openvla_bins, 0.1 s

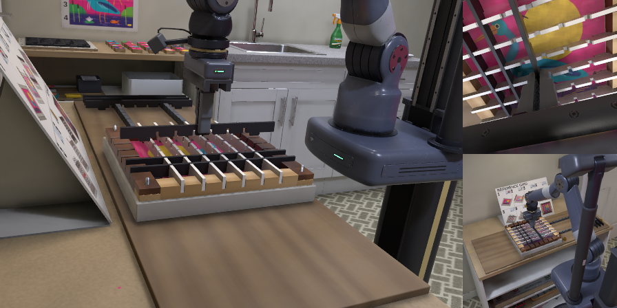R -51 -51 789, -9 93 35, -40 -35 85, 4. Base. Camera 329, 9 -94 -34

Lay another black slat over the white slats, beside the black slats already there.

130 132 125 128 128 128 0 128 128 128
